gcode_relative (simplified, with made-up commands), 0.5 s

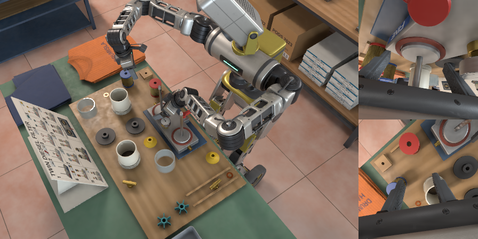R 350 -330 197, -18 9 -98, 53 85 -1, 53. L 337 -174 72, 24 -60 -77, 93 36 1, 102. Base. Camera 849 550 1262, -37 -43 -82, -74 67 -2

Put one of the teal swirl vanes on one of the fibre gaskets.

T1 G91 G1 X43.4 Y80.4 Z-28.4 A6.3 B9.0 C-12.4 S44.4
T2 G91 G1 X14.9 Y48.6 Z108.9 A0.1 B-0.2 C6.5 S102.3
